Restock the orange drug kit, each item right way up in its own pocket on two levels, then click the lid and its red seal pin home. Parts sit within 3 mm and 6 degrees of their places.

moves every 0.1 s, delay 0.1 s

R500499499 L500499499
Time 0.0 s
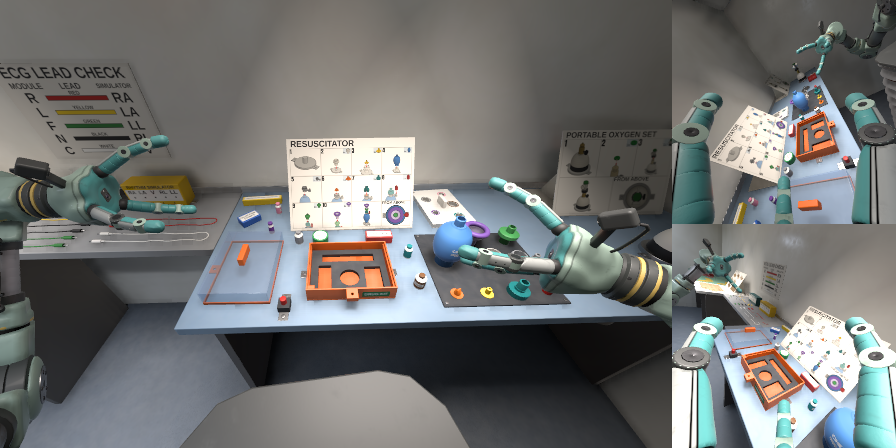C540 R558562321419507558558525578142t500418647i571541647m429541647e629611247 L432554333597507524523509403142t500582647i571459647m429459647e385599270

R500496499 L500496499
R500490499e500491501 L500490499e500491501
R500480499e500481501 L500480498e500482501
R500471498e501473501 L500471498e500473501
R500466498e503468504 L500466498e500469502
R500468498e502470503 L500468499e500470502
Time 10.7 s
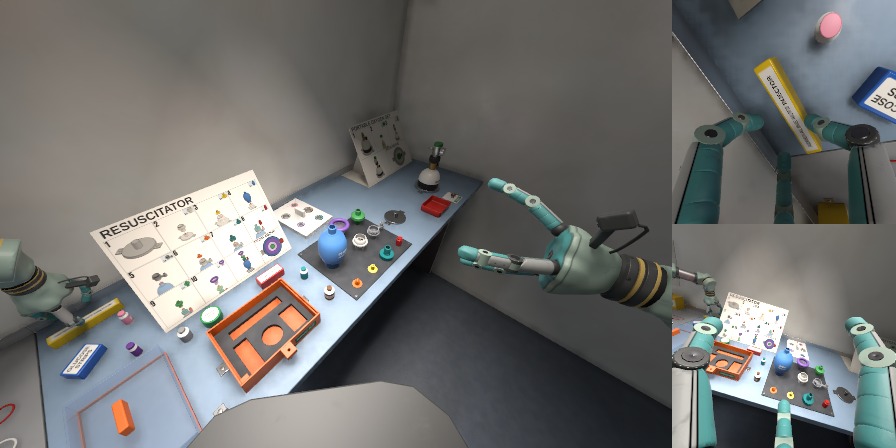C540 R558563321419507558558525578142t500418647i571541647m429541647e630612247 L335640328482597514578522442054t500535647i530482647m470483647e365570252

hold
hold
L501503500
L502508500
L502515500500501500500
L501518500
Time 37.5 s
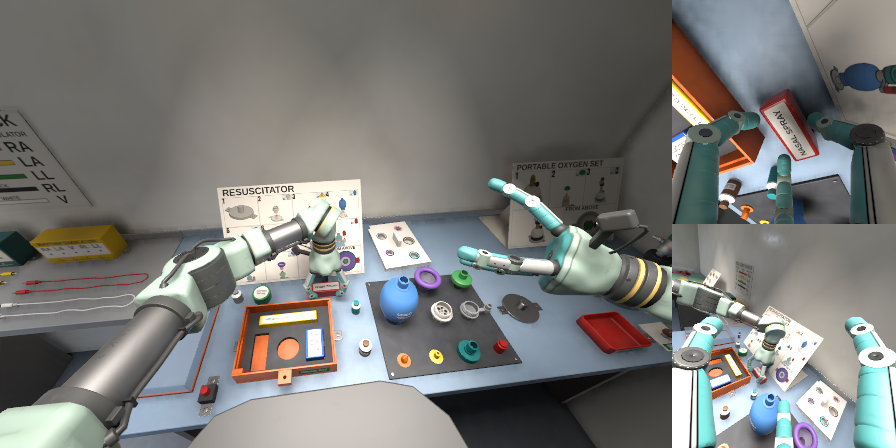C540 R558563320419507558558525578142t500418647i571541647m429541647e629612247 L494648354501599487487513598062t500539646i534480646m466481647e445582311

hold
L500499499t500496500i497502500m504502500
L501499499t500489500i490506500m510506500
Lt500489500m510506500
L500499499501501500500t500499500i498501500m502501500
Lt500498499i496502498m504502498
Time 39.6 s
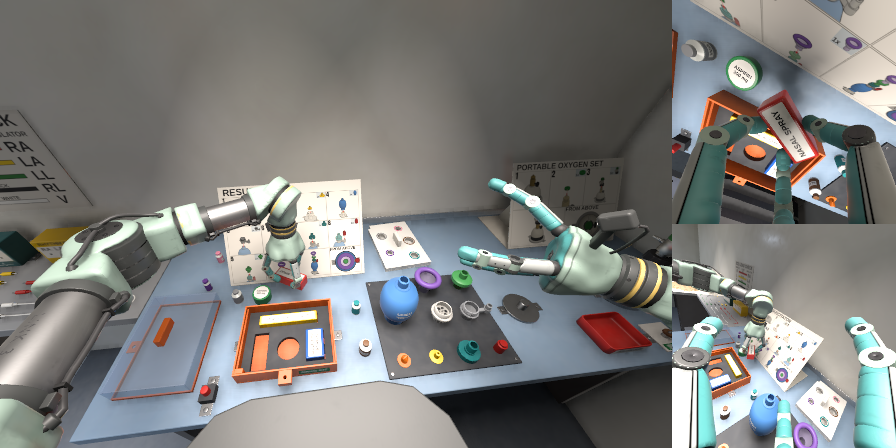C540 R558563320419507558558525578142t500418647i571541647m429541647e629612247 L469630349497600491542509590043t500532647i525485646m476485646e418567308

L476496480500523501500m500504500
L478497478500523501500
L481498476499523500500
L483499474500522500500
L484500472500522500500
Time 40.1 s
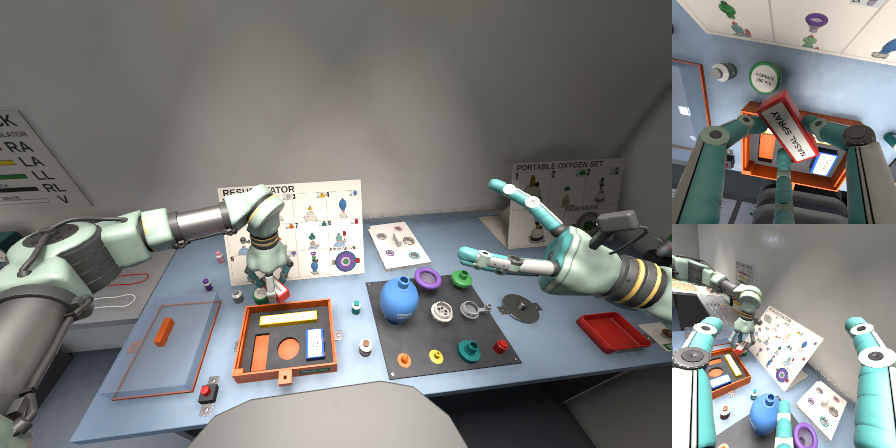C540 R558563320419507558558525578142t500418647i571541647m429541647e629612247 L459629341493600494570509570043t500532647i525485646m476486646e407565304

L486502470500522501500
L488503468499523501500
L491505466499523501500
L494507464499523501500
L496510462499522501500
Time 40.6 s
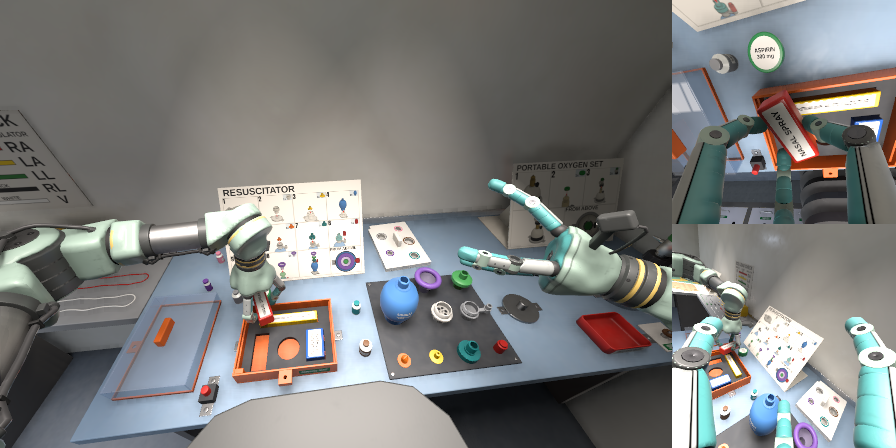C540 R558563320419507558558525578142t500418647i571541647m429541647e629612247 L455630327490599496590511543043t500532647i525485646m476486646e399563299

L498513463499520501500
L500516465499518502500
L502518471499514501500
L502520478499510501500
L501518487499505500500
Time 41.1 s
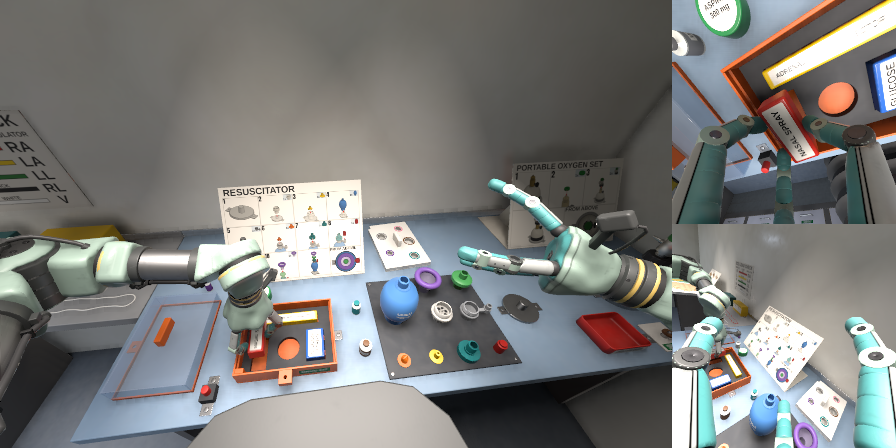C540 R558563320419507558558525578142t500418647i571541647m429541647e629612247 L455637313487599498598513516043t500532647i525485646m476486646e396565297

L500514493
hold
hold
hold
hold
L499500499503502502500
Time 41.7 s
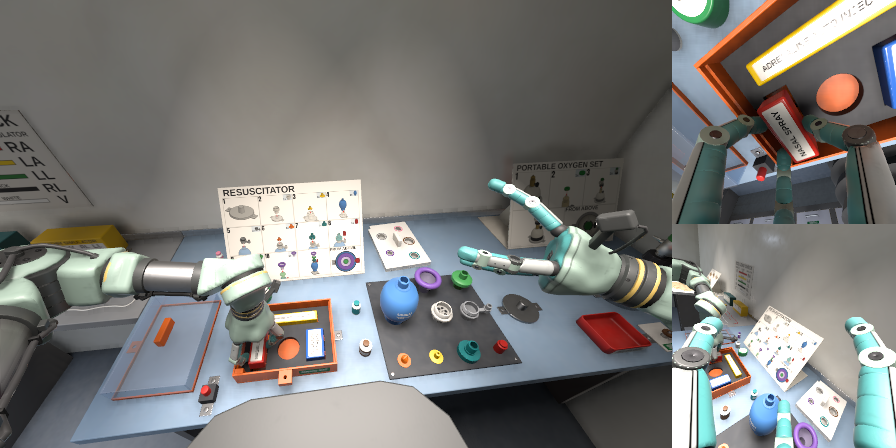C540 R558563320419507558558525578142t500418647i571541647m429541647e629612247 L455642311487599498598513513043t500532647i525485646m476486646e396568296

L499502500505503504500
L499504499
L500504499t500494498i500504499
L501504497501500501500
L502503497
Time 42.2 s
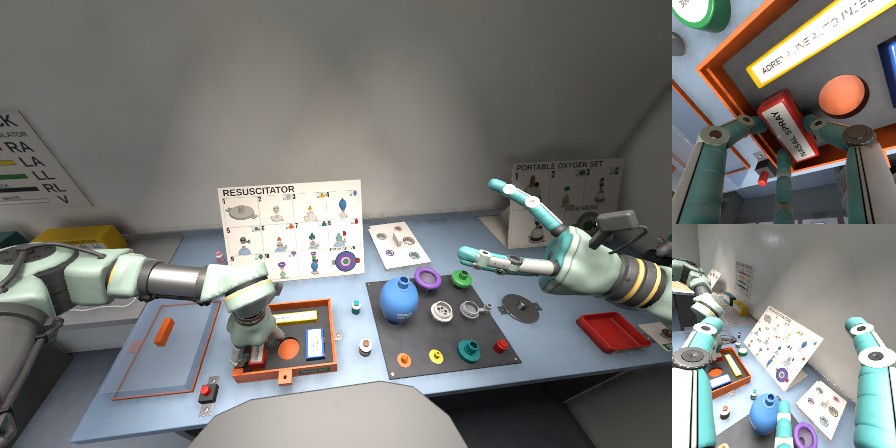C540 R558563320419507558558525578142t500418647i571541647m429541647e629612247 L455644311483599502598516511043t500532647i525485646m476486646e397568297

L501503497500500498500
L499504498499500496500
L497505500498500494500
L497505501498500493500e486511488
L497503501e489510490
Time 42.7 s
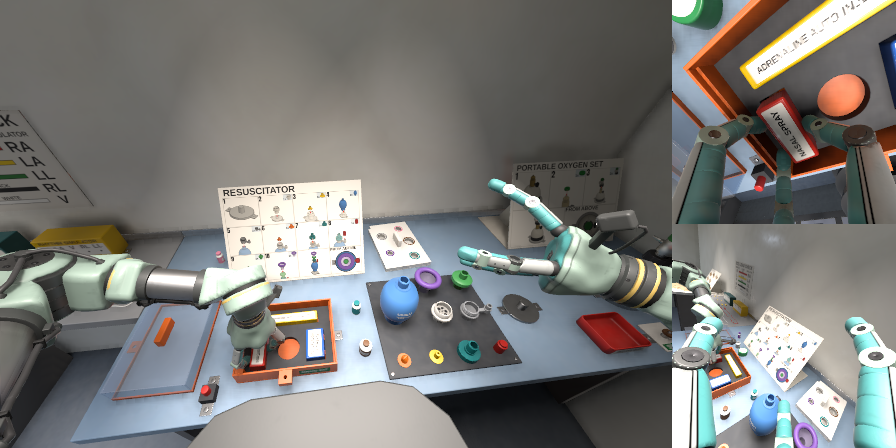C540 R558563320419507558558525578142t500418647i571541647m429541647e629612247 L455646311487599501599513511043t500532647i525485646m476486646e396570296

Le493507494
L499499499500500499500
hold
hold
Lt500496499i500503500m500502500
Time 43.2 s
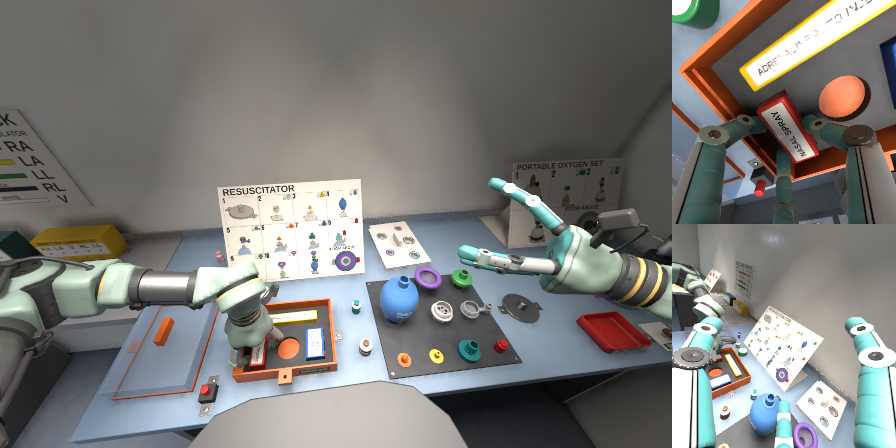C540 R558563320419507558558525578142t500418647i571541647m429541647e629611247 L455646311491600500599509511043t500532647i525485646m476486646e393572293

L500498498t500499500i500501500m500501500
L500496498t500501500i501500500m499500500
L500494499t500502500i502499500m498499500
L500491499t500503500i503498500m496498500
L499487500t500503500i504498500m496498500
L498480504500501499500t500502500m495498500
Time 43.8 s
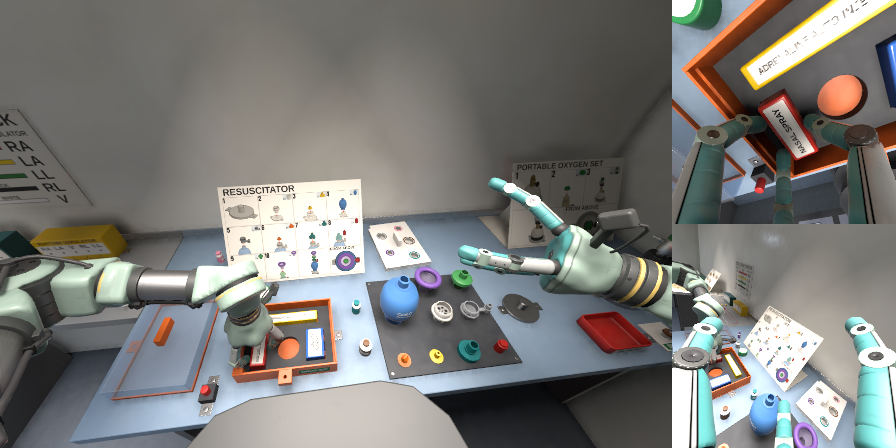C540 R558563320419507558558525578142t500418647i571541647m429541647e629611247 L455645311491600501599509511048t500534647i527484646m474484646e393571294

L497474510501502499500
L496473522507504497500i502500500
L494477532512506496500
L491483545515509495500
L489489554514511497500
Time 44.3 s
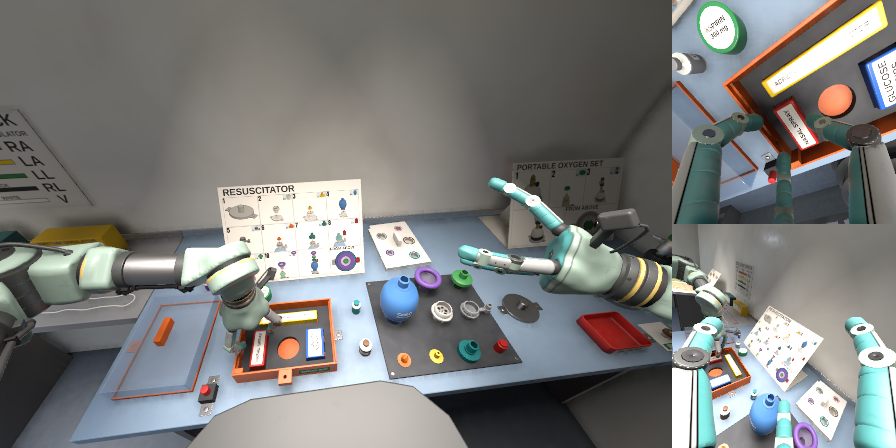C540 R558563320419507558558525578142t500418647i571541647m429541647e629611247 L454635318494600507600506508055t500536647i530482646m470482646e391565293

L489496560508511498500i501500500
L490504561501511500500
L492511555493510500500
L493517545489508500500
L495519529488505499500
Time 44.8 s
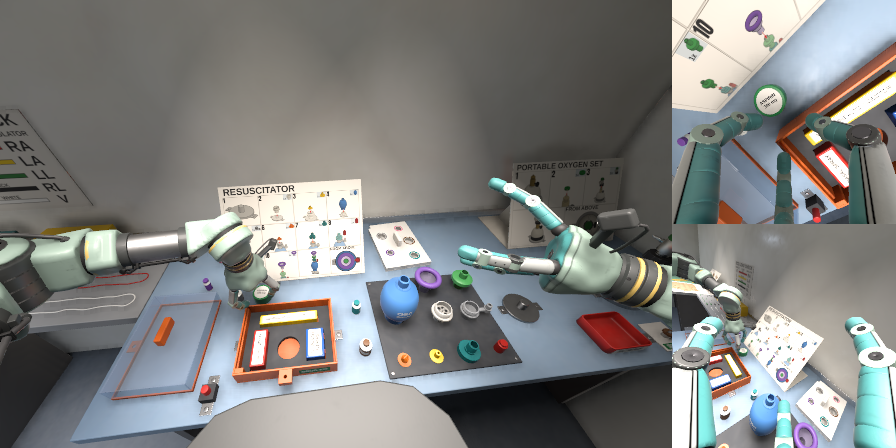C540 R558563321419507558558525578142t500418647i571541647m429541647e629611247 L449635343498599516600503492056t500536647i531483646m469482646e393563295

L497518515490503499500
L498512505492501499500
L499507501495500500500
hold
hold
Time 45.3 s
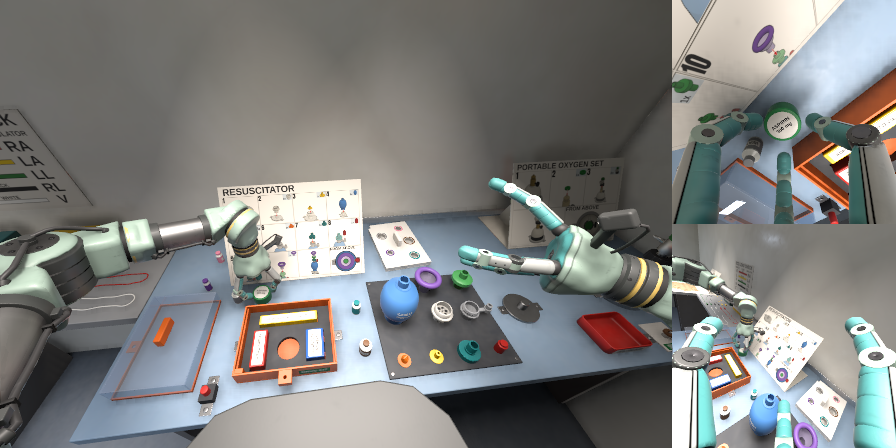C540 R558563320419507558558525578142t500418647i571541647m429541647e629611247 L448642351500600501599500487056t500536647i531483646m469482646e401566300

hold
L498502498t500504499i503497500m496498500
L497506498t500505500i504497501m495497501
L496511498t500504500m496497500
L497513499
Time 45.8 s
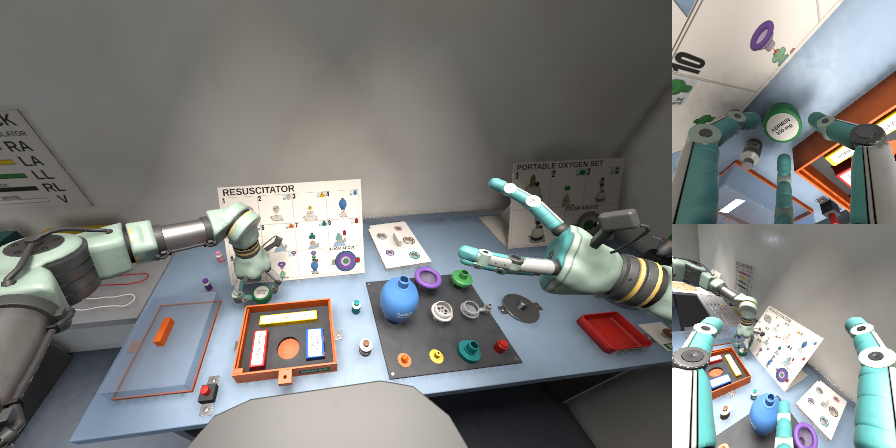C540 R558563320419507558558525578142t500418647i571541647m429541647e629611247 L448643350500600500599500487064t500540647i534480646m466480647e401566300

L498512499
L500509499
hold
hold
hold
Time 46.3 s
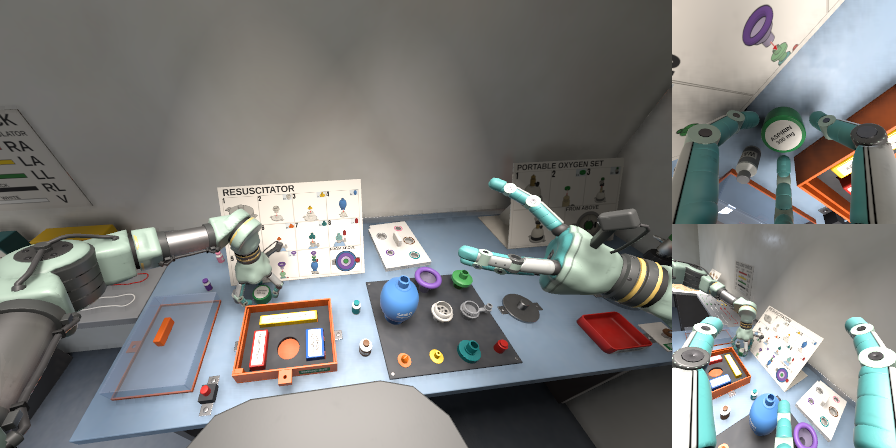C540 R558563320419507558558525578142t500418647i571541647m429541647e629611247 L447648350500600500599500487066t500541647i535480647m465479646e402570300

L499499499500501500500t500495500i496502500m503502500
L499500499t500488500i489506500m510506500
Lt500488500m510506500
Lt500497499i497502499m503502499
Lt500496498i494504497m505503498
Lt500494497i492506496m507505497
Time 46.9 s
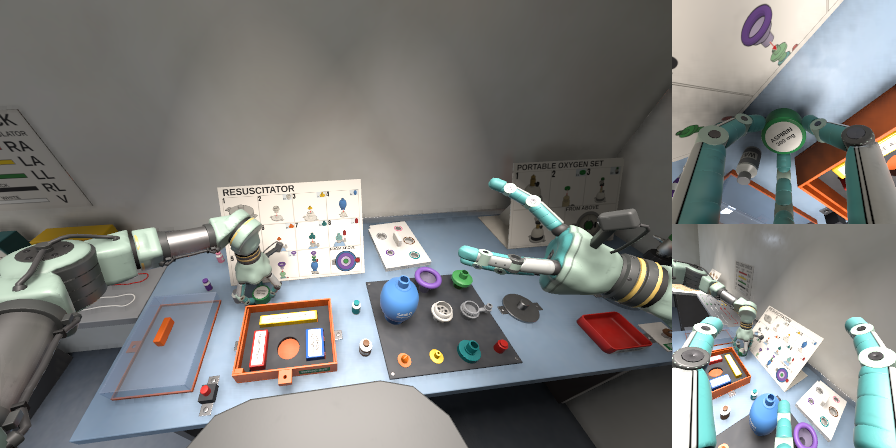C540 R558563320419507558558525578142t500418647i571541647m429541647e629611247 L447648350500600500599500487049t500532647i528483647m472483647e402570300

L499494499m507504498
L500488498i493505498m507504498
L502476497500502500500
L506467493500505500500t500494499
L515459483500510500500
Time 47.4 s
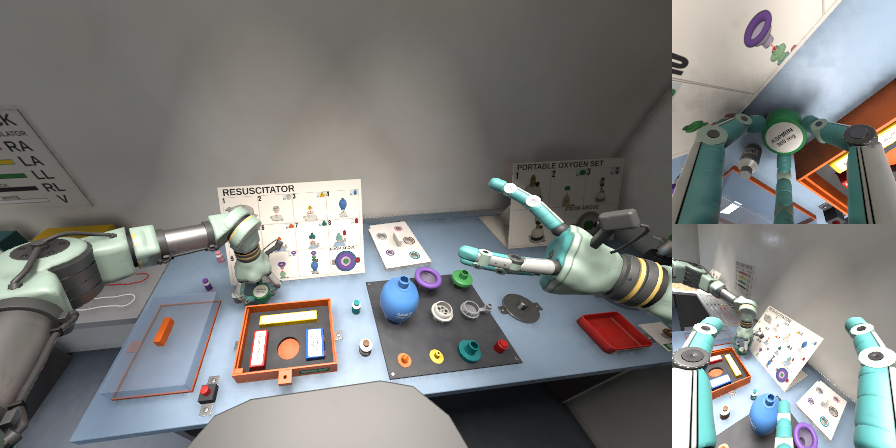C540 R558563320419507558558525578142t500418647i571541647m429541647e629611247 L448645350500600500599500486047t500531646i527484646m472484646e401568300

L524460470500515500500
L531469457500518500500
L534481448500519500500
L534495443500519500500
L534504443499519499500e507507504
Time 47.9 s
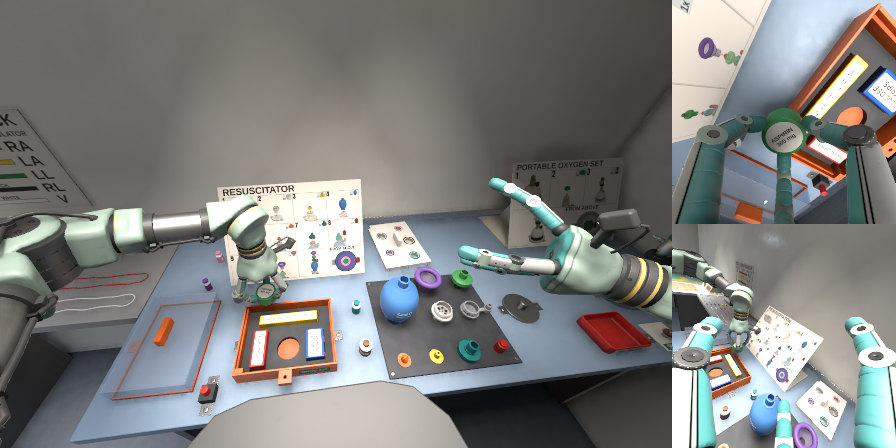C540 R558563320419507558558525578142t500418647i571541647m429541647e629612247 L458631338499600501594501466047t500531646i527484646m473484646e400558300

L531512447499518499500e512514506
L528516453499516499500e515517507
L520520464499512500500e513517506
L514521476500509500500
L506519487500505500500
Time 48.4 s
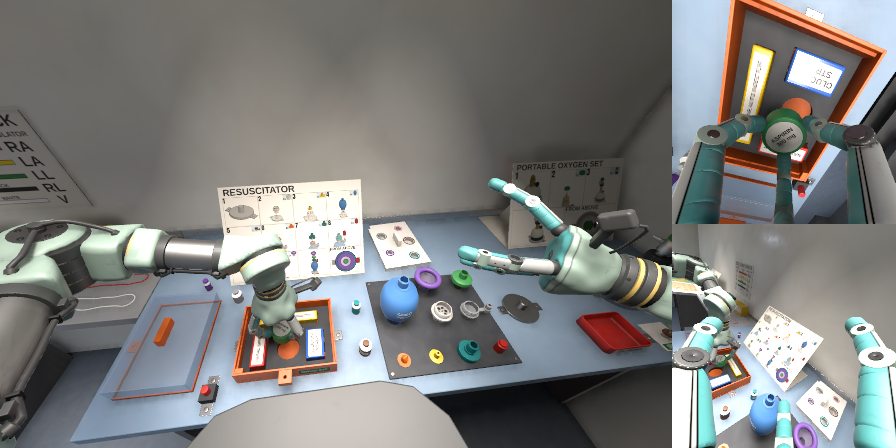C540 R558563320419507558558525578142t500418647i571541647m429541647e629612247 L472636317500600500582500443047t500531646i527484646m473484646e404563302

L503514494
L500507498
hold
hold
hold
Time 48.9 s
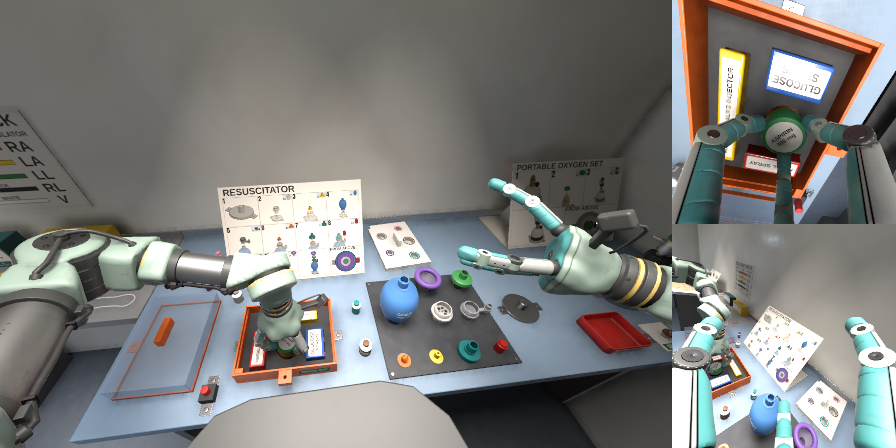C540 R558563320419507558558525578142t500418647i571541647m429541647e629612247 L474642314500600500579500439047t500531646i527484646m473484646e406567303

L498500498502500500500
L498501498504500501500
L498502498506500502500
L498503498505500502500
L499504499504500501500
L499505498
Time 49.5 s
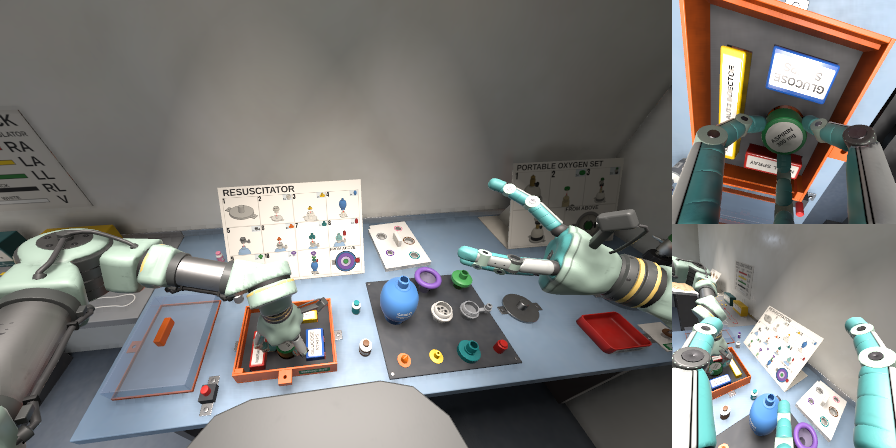C540 R558563320419507558558525578142t500418647i571541647m429541647e629612247 L473643314498600506579505439047t500531646i527484646m473484646e407567303

L500505497
L500503496i494506498
L500503497498500500500
L499504499496500499500
L498505501495500498500
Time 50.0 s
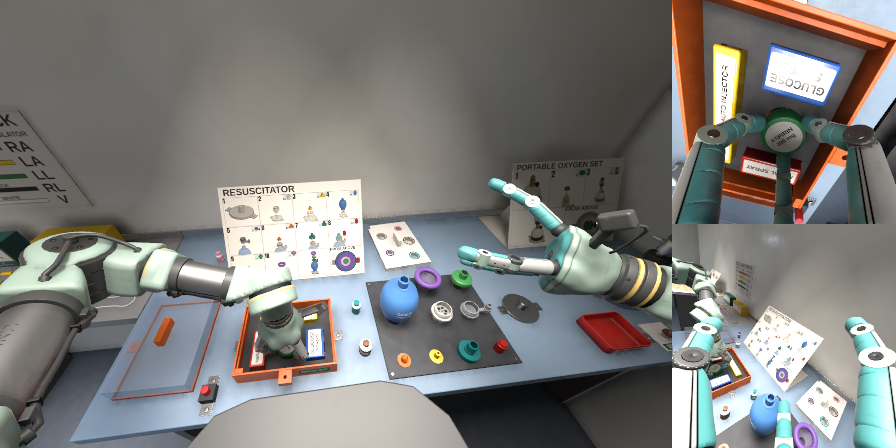C540 R558563320419507558558525578142t500418647i571541647m429541647e629612247 L473646313498600506579506439047t500531646i528485646m473484646e407568303

L498504502495500498500
L498502501
hold
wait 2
R499502502499500499500t500508500i493496500m507496500 Lt500497499i496502499m503502499
R499506508497500498500t500512500i490494500m510494500 L499497499t500499500i499500500m501500500
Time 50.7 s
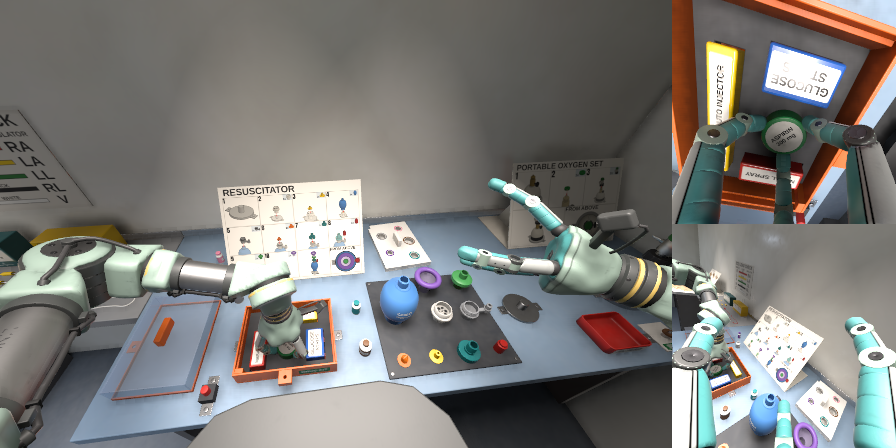C540 R558563320419507558558525578142t500418647i571541647m429541647e629612247 L473647313500600501579501439047t500531646i528485646m473484646e406570302

R499513518494501496500t500511500i490495500m509495500 L499496499t500502500i501499500m499499500
R499519527492502493500t500508499i491495499m509495499 L499494499t500503500i503499500m498499500
R499528538489503491500t500506500i491495500m509495500 L500491499t500504500i503499500m497498500
R500533546486503489500t500505500i491494500m509495500 L498486499m498499500
R500538552484504488500t500506500i490494500m510494500 L490480500501500501500i502499500m498499500
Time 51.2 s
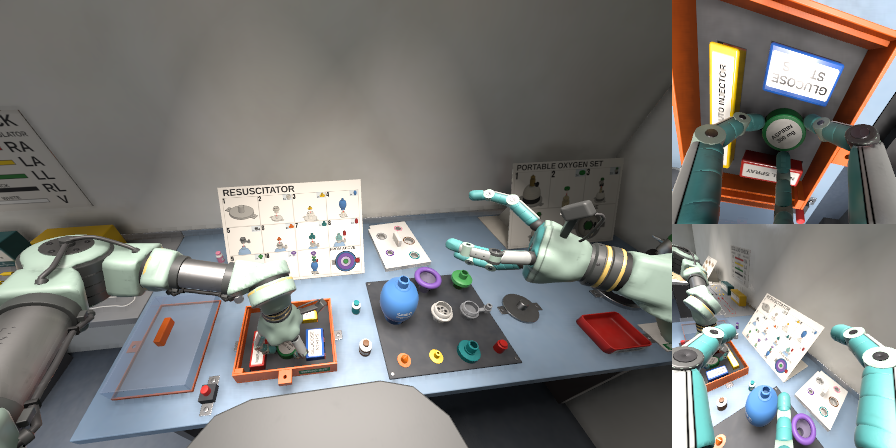C540 R558570329421518558561528575114t500434647i555532647m444532647e633606251 L473646313500600501579501439053t500535647i530484646m471482646e406569303

R500538554484505487500t500507500i490494500m510494500e511461543 L479476502502500502500t500501500i501499500m498500500
R500539555484506487500t500508500i490494500m510494500e503468548 L463475503505500503500i501499500
R500539555484507487500t500508500i490494500m510494500e492480553 L450476505507500504500
R500539555484507486500t500508500i490494500m510494500 L440479506509500505500i500499500
R499538554485507486500t500508500i489494500m510494500 L436481506509500506500
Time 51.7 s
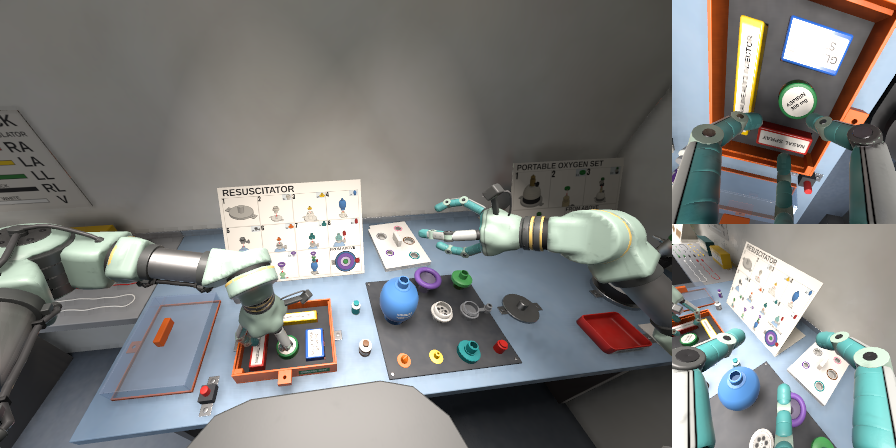C540 R557588353430545555571532563084t500445647i541523647m459524647e636591269 L462637314496600506579506439057t500537647i532482647m468482646e397560298

R499538555485507486500t500508500i489494500m511494500 L434483506509500506500
R498539555486508487500t500511500i489494500m511494500 L435484506509500506500
R498539556486509486500t500512500i490494500m511494500 L435485507509500506500
R497539555487509486500t500512500i495497500m505497500 L435485507509500507500
R498539555487509486500t500512500i496498500m504497500 L434485507509500507500
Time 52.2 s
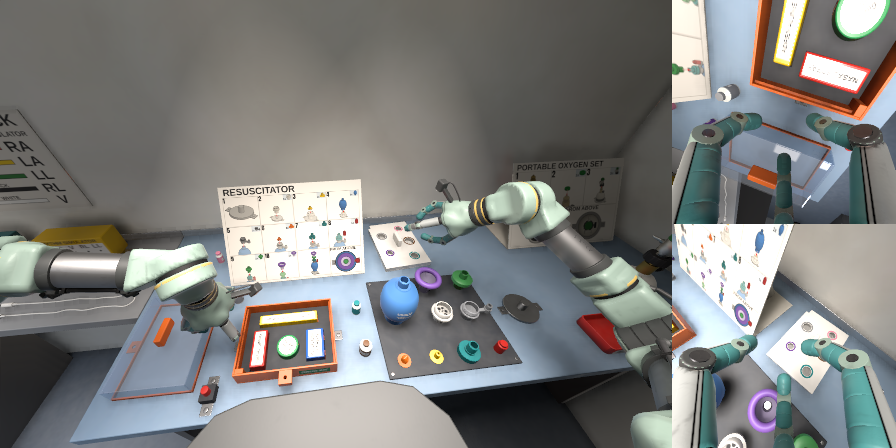C540 R558607377448569549583529548050t500460647i525514647m475515647e624590292 L435630318488597519578521441057t500537647i532482647m468482646e379551281

R497539554488509486500t500509500m501499500 L434485507510500506500
R498537551489509487500t500507497i489493495m512493495 L434485506510500506500
R497535545490508488500t500503500i499499500m501500500e443493544 L435485506510500506500
R498531536492507490500t500507498i493496497m508496497 L440485506509500506500
R498527527494505492500t500514495i485492492m515492492 L446486505508500505500
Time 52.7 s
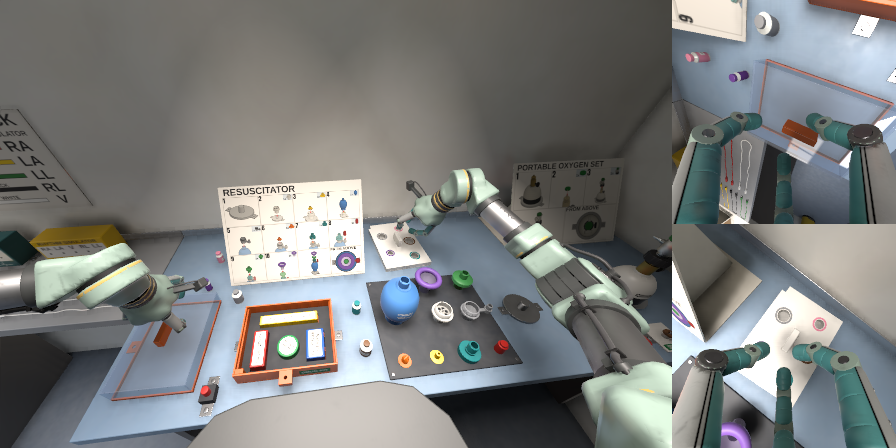C540 R558625400469586540593518533027t500474645i517509645m483509645e603586312 L406623321479592532575536445057t500537647i532482647m468482646e366549258

R499520517497503495500t500501500i501501500m499500500 L456488504506500505500
R499513508499502497500t500495503i509505504m491505504 L465489503505500504500
R500506502 L476492502504500503500
L485494501503499502500
R501500499 L493496501
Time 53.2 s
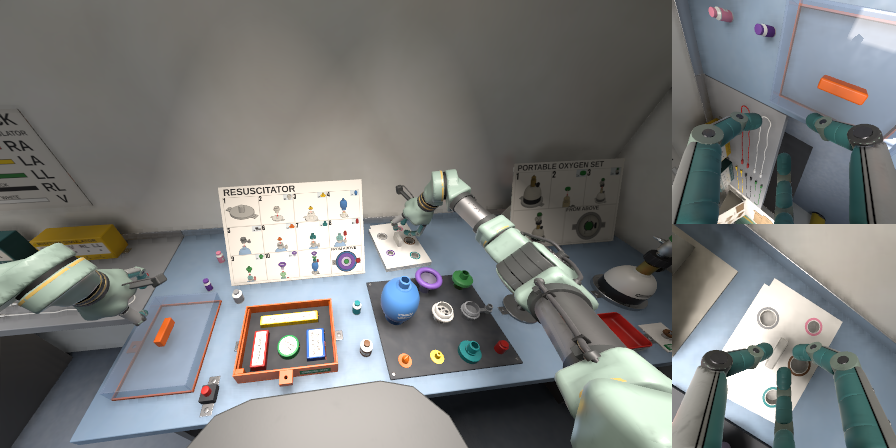C540 R558634408478590537595512527029t500476646i519511646m481511646e592585319 L387619323473588540573546449057t500537647i532482647m468482646e362550244

hold
hold
hold
hold
hold
hold
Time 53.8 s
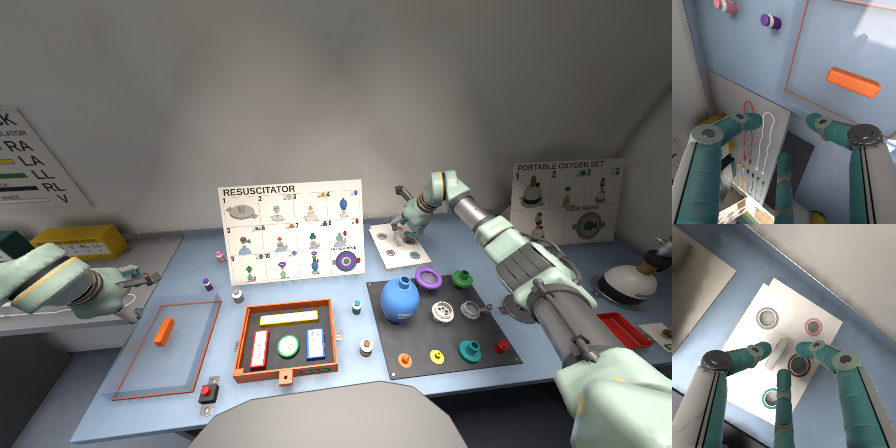C540 R558634408478590537596512527032t500475647i521512647m479512647e591585319 L384618323472587541573547450057t500537647i532482647m468482646e361550243

R501498498
R501497497 L502498498
hold
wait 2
R500504498t500501500i499499500m501499500
R499511498i499500500m501500500
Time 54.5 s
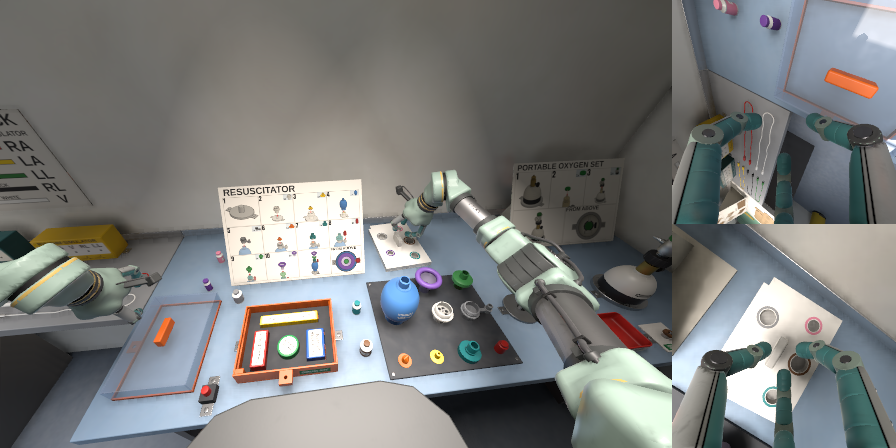C540 R558634408478590537596512527032t500475647i521512647m479512647e592585318 L385618323472587541573547450057t500537647i532482647m468482646e361550243

R499520498t500501500
R500524498500499500500
R501523498
R500518498
hold
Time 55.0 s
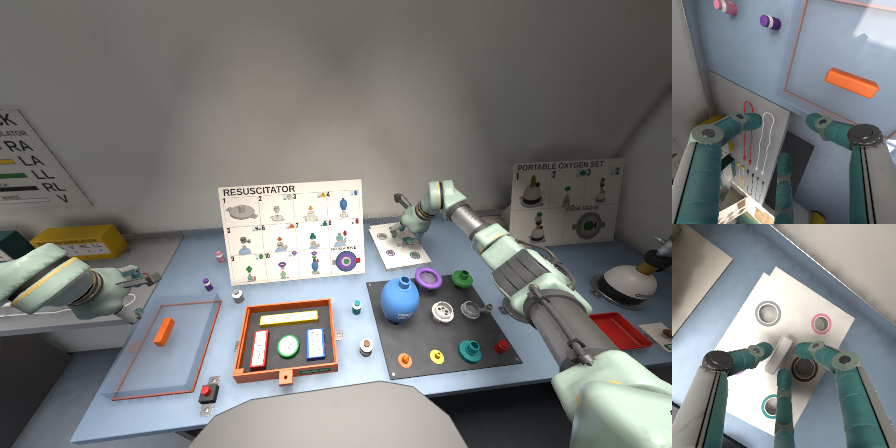C540 R558642407478591536595512528031t500476647i520512647m480512647e590589318 L385618323472587541573547450057t500537647i532482647m468482646e361550243

hold
R501499499
hold
hold
R500499498t500505500i496497500m504497500
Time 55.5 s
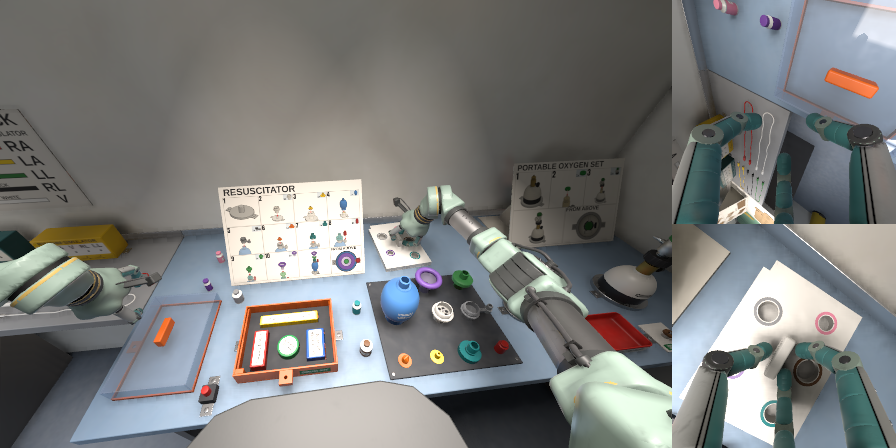C540 R557645407478590536595512528031t500476647i520512647m480512647e590590317 L385618323472587541573547450057t500537647i532482647m468482646e361550243

R500500498500501500500
Rt500506500i495497500m505497500
Rt500506500i495497500m505497500
Rt500503498i496498498m504498498
R501498499t500506496i493495495m507496495
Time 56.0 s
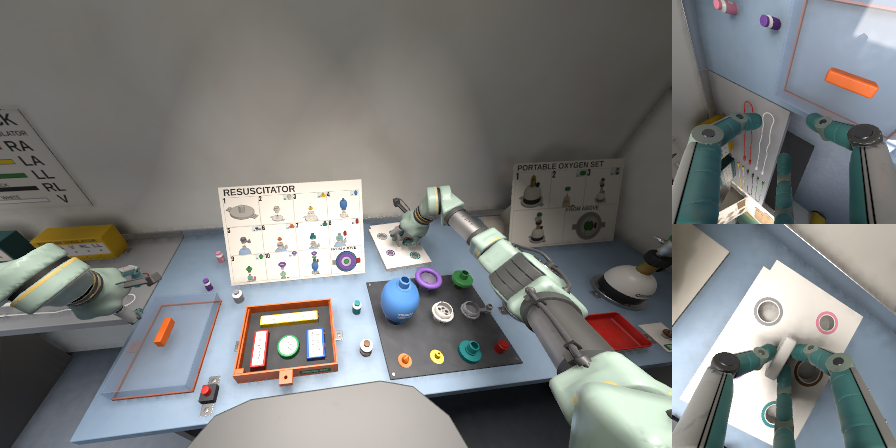C540 R557645407478590537596512527019t500482648i515509647m485509647e590590317 L385618323472587541573547450057t500537647i532482647m468482646e361550243

R501494499m506495495
R501487498t500508497i495495497m505495497
R501475497500499500500m502496499
R502464494500498500500t500508497i497495499
R504451488500495499500m502495499
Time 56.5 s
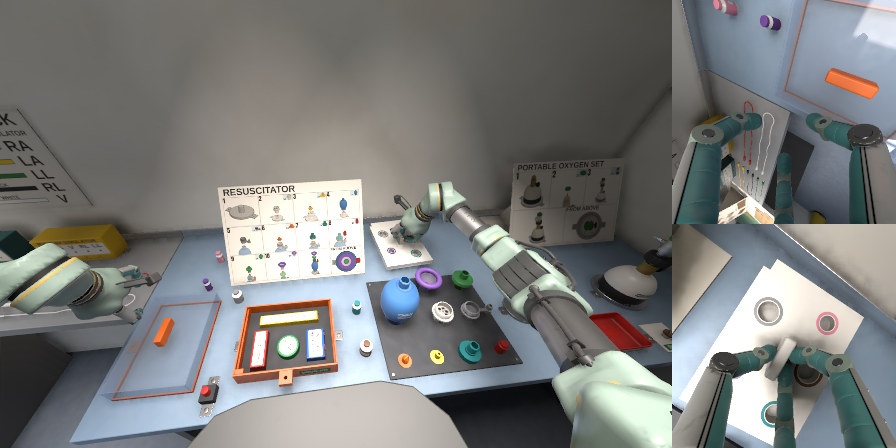C540 R558641407478591536595512527014t500482646i511508645m489508645e591589317 L385618323472587541572547450057t500537647i532482647m468482646e361550242

R507443481500493498500e522478497
R508441472500489497500e528476493
R509443465500487496500i498494498
R509446457499484496500
R507450452499482496500
